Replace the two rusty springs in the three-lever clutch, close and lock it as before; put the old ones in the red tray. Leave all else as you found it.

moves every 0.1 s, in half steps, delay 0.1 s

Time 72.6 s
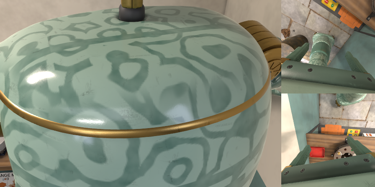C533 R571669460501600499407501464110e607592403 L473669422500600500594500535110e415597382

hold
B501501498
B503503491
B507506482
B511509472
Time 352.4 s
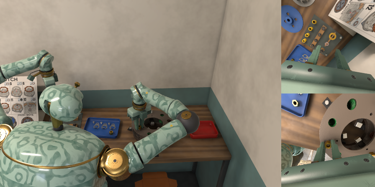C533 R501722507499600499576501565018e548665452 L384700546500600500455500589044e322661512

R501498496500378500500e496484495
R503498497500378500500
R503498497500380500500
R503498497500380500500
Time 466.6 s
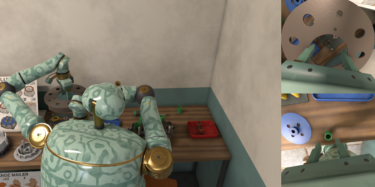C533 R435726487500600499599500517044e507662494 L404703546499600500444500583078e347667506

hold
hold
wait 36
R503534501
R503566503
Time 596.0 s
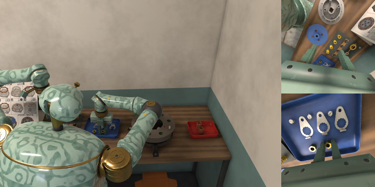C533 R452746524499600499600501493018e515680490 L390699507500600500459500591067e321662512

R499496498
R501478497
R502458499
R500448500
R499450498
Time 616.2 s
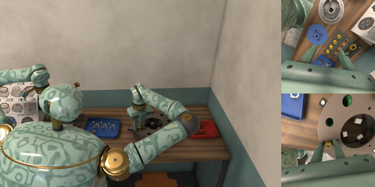C533 R501723507500600499583501555030e548668453 L390699507500600500459500591067e321662512

R499500498501376502500
R499498498500376500500
R500498500500376500500
R500500500500376500500
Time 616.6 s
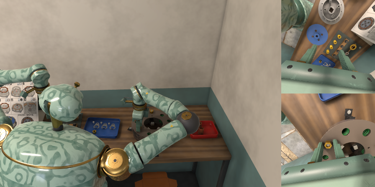C533 R501723507499600499509501600030e548666452 L391699507500600500459500591067e321662512

R500500500500376500500e498486494
R499498498500376500500
R499498498500376500500
R499498498500384500500
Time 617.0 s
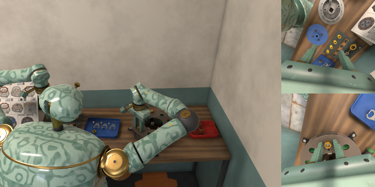C533 R501723507500600498428501569030e547664452 L390699507500600500459500591067e321663512

R500498500500426500500
R500498500500472500500
hold
R501500497
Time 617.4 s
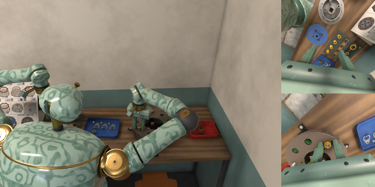C533 R501723507499600499405500531030e547663452 L390699507500600500459500591067e321662512

R501500497500502500470
R499500498500510500500
R500498500500526500500
R497498499500562500500
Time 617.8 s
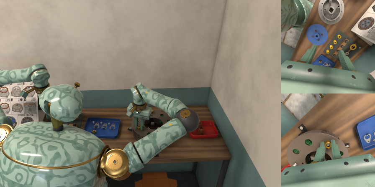C533 R501723507499600498408500539018e547663452 L391699507500600500459500591067e321662512

R497498499500596500500
R497498499500612500500e501504502
R497498499500616500500
R497498499500614500500
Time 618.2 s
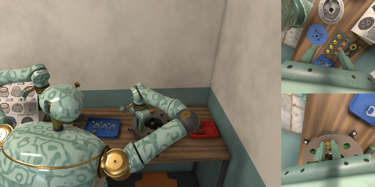C533 R501723507499600499450501587018e547664452 L391699507500600500459500591067e321662512

R497498499500614500500
R497498499500616500500
R498498501500616500500
R498498501500614500500e501504502
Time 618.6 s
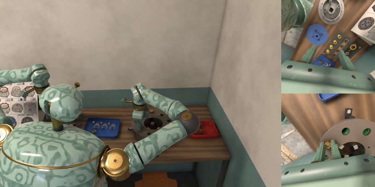C533 R502723507499600499540501592018e548667452 L391699507500600500459500591067e321662512

R498498501500614500500
R498498501500616500500
R498498501498616501500
R498498501498616501500
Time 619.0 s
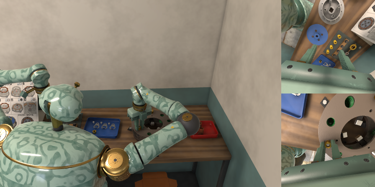C533 R501723507499600499595501532018e549669453 L391699507500600500459500591067e321662512

R498498501500614500500
R498498501500614500500
R498498501500616500500e501504502
R498498501500616500500
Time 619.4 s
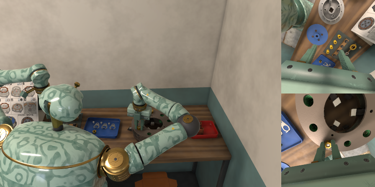C533 R501723507499600499592500461018e549671453 L391699507500600500459500591067e321662512

R498498501500614500500
R498498501500614500500
R498498501498616501500
R498498501498616501500
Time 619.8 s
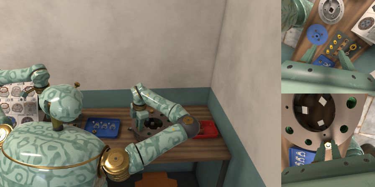C533 R501723507499600499533499406018e549673454 L391699507500600500459500591067e321662512

R498498501500616500500
R498498501500614500500
R498498501500612500500
R498498501498600501500
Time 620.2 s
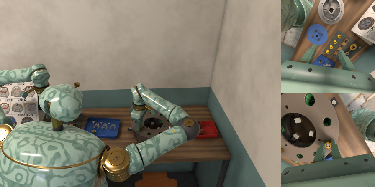C533 R502723507499600499453499412018e550676454 L391699507500600500459500591067e321662512

R497498499498582501512e501506502
R497498499500548500500
R497498499500512500500
R500500500500454500500
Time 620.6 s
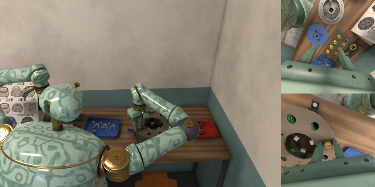C533 R501723507500600499417499444030e550678455 L390699507500600500459500591067e321662512

R500500500500406500500
R499498498500380500500
R499498498500376500500
R500498500500376500500
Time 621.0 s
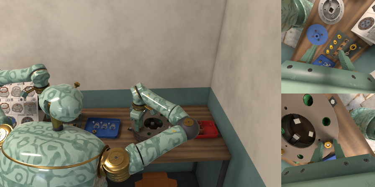C533 R501723507499600499469499405030e550676455 L390699507500600500459500591067e321662512

R499500498500376500500
R499500498500376500500
R499498498500376500500
R500498500501376502500e498480494
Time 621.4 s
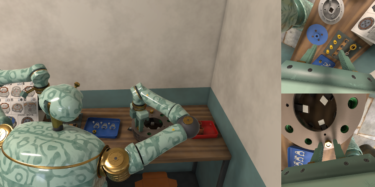C533 R501723507499600498555499417030e549673454 L390699507500600500459500591067e321662512

R500498500501376502500
R502498499502376499500
R499498498502376499500
R499498498500376500500
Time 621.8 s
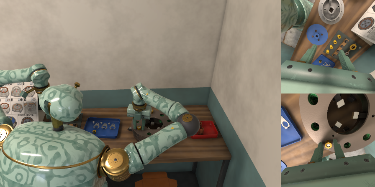C533 R501723507500600499600501502030e549669453 L390699507500600500459500591067e321663512

R499498498500376500500
R500500500501376502500
R500500500501376502500
R500498500500376500500
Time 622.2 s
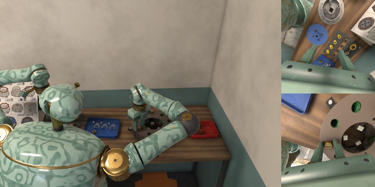C533 R501723507499600499561502579030e548667453 L390699507500600500459500591067e321663512

R499498498500376500500e497486497
R499498498500376500500
R499498498500376500500
R500500500500374500500
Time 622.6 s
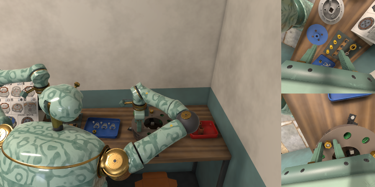C533 R501723507499600498487501599030e548665452 L390699507500600500459500591067e321662512

R500500500501376502500
R499498498501376502500
R501498497500384500500e496484495
R499500498500426500500
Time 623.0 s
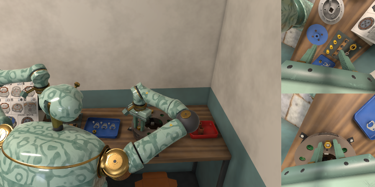C533 R501723507499600499414500552030e547664452 L391699507500600500459500591067e321662512

R500498500500472500500
hold
hold
R499500498500508500470
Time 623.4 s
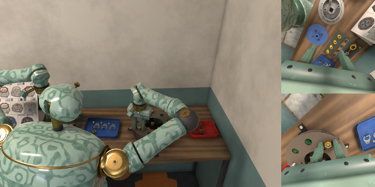C533 R501723507499600498405500531030e547662452 L390699507500600500459500591067e321662512

R499500498500522500500
R499500498500558500500
R497498499500594500500
R497498499500614500500
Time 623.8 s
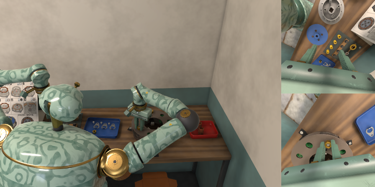C533 R501723507499600498424500565018e547663452 L391699507500600500459500591067e321662512

R497498499500616500500
R497498499500616500500
R497498499499616498500
R497498499499618498500
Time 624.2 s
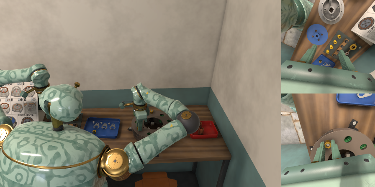C533 R501723507499600499488501599018e548665452 L391699507500600500459500591067e321662512

R498498501500618500500e501504502
R498498501500616500500
R498498501500616500500
R498498501500616500500
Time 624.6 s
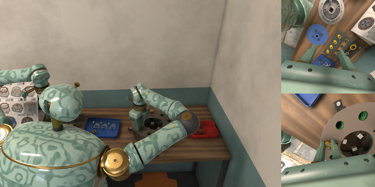C533 R502723507499600499574501568018e548667452 L391699507500600500459500591067e321662512

R498498501500616500500
R498498501500616500500
R498498501500618500500
R498498501500618500500e503508501
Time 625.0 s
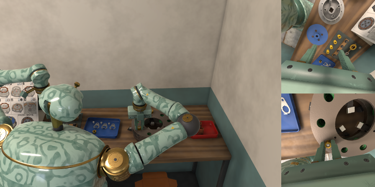C533 R501723507499600499600501501018e549669453 L391699507500600500459500591067e321662512

R498498501500616500500
R498498501500616500500
R498498501500616500500
R498498501500616500500
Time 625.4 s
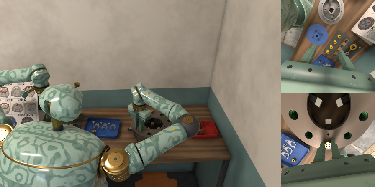C533 R501723507500600499559499419018e549672454 L391699507500600500459500591067e321662512

R498498501500616500500
R498498501500618500500e503510501
R498498501500612500500
R498498501500586500500
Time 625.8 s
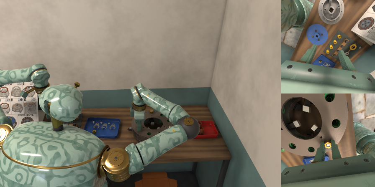C533 R501723507500600499489499401018e550674454 L391699507500600500459500591067e321662512

R498498501500556500500
R498498501500528500500
hold
hold
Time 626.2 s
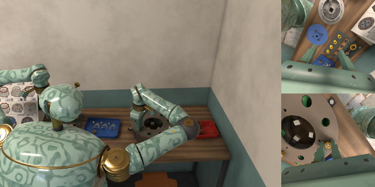C533 R501723507500600499455499411018e550676454 L391699507500600500459500591067e321662512

R497498499500500500512
hold
hold
hold
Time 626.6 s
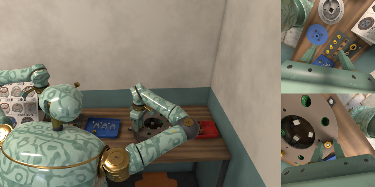C533 R501723507500600499455499411030e550676455 L390699507500600500459500591067e321662512

R500494500
R496466501
R487440504500494500500
R452450514500458500500
R418478525500418500500
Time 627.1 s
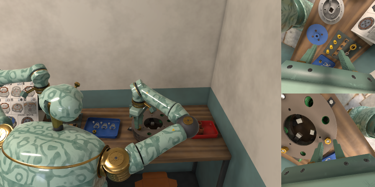C533 R500717508500600499456499410030e548673456 L391699507500600500459500591067e321662512

R397498532500398500500
R389504534500394500500
R387506533501394502500
R387508533501394502500
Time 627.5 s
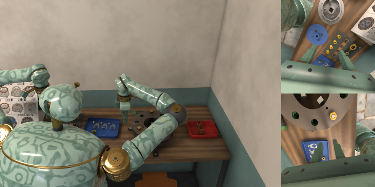C533 R478715515500600498530498405030e533667474 L390699507500600500459500591067e321662512

R387508533501394502500
R387508535501394502500
R393514533501394502500
R404524529503400501500
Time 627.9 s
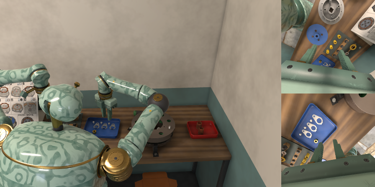C533 R457716521500600498583499444030e518665484 L390699507500600500459500591067e321662512

R430548519503432501500
R457570510501466502500
R482586504
R494584502
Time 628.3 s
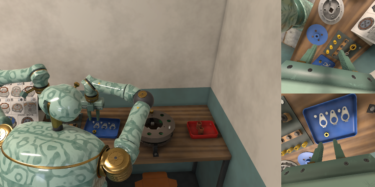C533 R442725525500600498600500491030e505668491 L390699507500600500459500591067e321662512

R499554498
R499520498503500501500
hold
hold
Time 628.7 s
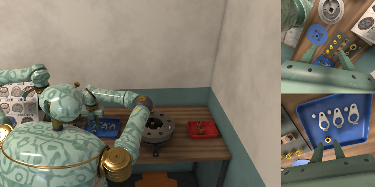C533 R441737525499600499600500493030e505676493 L390699507500600500459500591067e321662512

R500520500
R501540497
R501544497
R499534498
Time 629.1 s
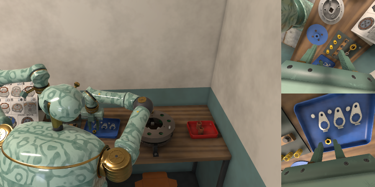C533 R441742525499600499600501493030e505678493 L390699507500600500459500591067e321662512

R499518498
hold
hold
R500498500500500500470
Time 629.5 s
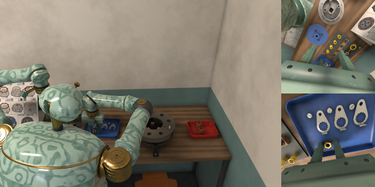C533 R441746525499600499600501493030e506681494 L390699507500600500459500591067e321662512

hold
hold
hold
R499496498
R499478498
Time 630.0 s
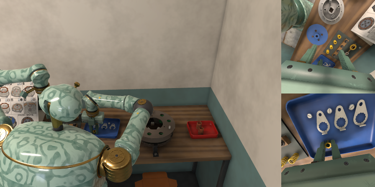C533 R441746525499600498600501493018e505681494 L390699507500600500459500591067e321662512

R500458500
R500448500
R501452497
R501470497
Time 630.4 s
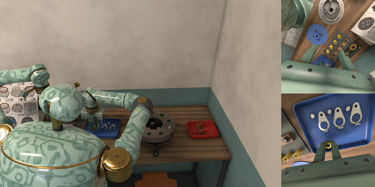C533 R441739525499600499600501493018e505677493 L390699507500600500459500591067e321662512

hold
R500498500
R500498500
R499490498500494500500
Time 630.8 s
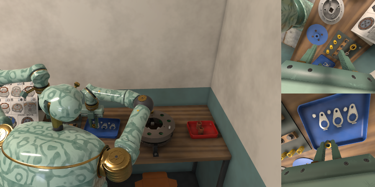C533 R441736525499600498600501493018e506674493 L390699507500600500459500591067e321662512

R499448498500472500500
R506404500500448500500
R530390494500430500500
R561408488500422500500
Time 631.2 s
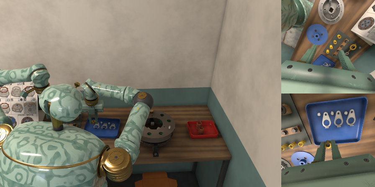C533 R442726525499600499599501512018e505668491 L390699507500600500459500591067e321662512

R594444484500422500500
R614476482500428500500
R623494479500432500500
R625496478500434500500
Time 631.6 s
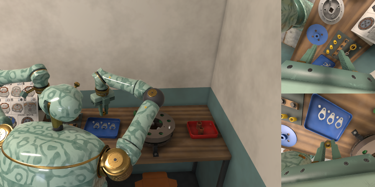C533 R459713522499600499579501562018e518659481 L390699507500600500459500591067e321662512

R625498476499434498500
R625498478499434498500
R625498478499434498500
R625496478499434498500
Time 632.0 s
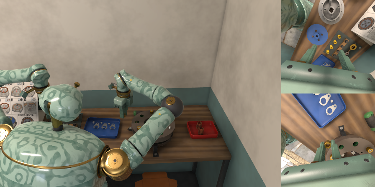C533 R485712518498600499541501591018e536659466 L390699507500600500459500591067e321662512

R625498478499434498500
R626498480499434498500
R626498480499434498500
R627498477499436498500
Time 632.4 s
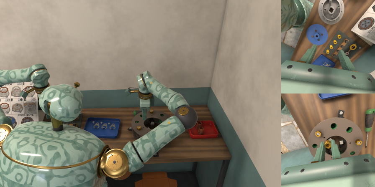C533 R514711514498600499489501599018e548661448 L390699507500600500459500591067e321662512

R627498477499436498500
R618498480499438498500
R576498488501460497500
R530498494
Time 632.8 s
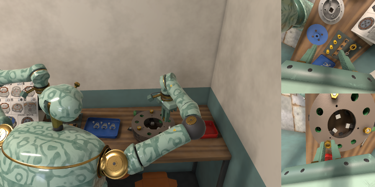C533 R539711510498600499447500585018e552663439 L391699507500600500459500591067e321662512

R504500499499498496500
R500500500
hold
R500502500
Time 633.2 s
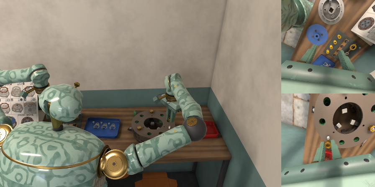C533 R540711509499600498445501583018e552663439 L390699507500600500459500591067e321662512

R500514500
R500528500
R502536499
R502534499
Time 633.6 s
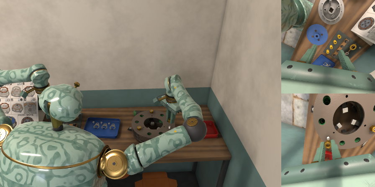C533 R540714509499600498445501583018e552664439 L390699507500600500459500591067e321662512

R500520500
hold
hold
hold
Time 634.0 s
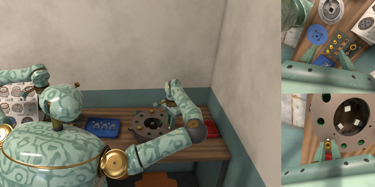C533 R540719510499600498445501583018e553666439 L390699507500600500459500591067e321662512

R499500498
hold
R499502498
R499504498501498502500
R499508498
R499510498
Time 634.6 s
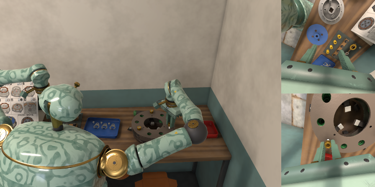C533 R540720509499600499445501583018e553667439 L390699507500600500459500591067e321662512

R498512501
R500512500
hold
hold
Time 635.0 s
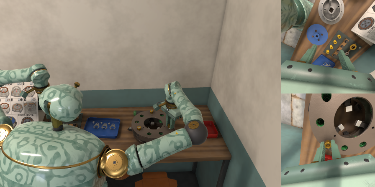C533 R540722510499600499444501583018e553668439 L391699507500600500459500591067e321662512

R497500499500546500500
R497500499500592500500
R497500499500614500500e502506499
R497500499500616500500
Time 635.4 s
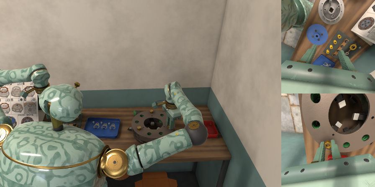C533 R540722510499600499473501596018e554669439 L391699507500600500459500591067e321662512

R497500499500616500500
R497500499500614500500
R497500499500614500500
R497500499500616500500e501504502
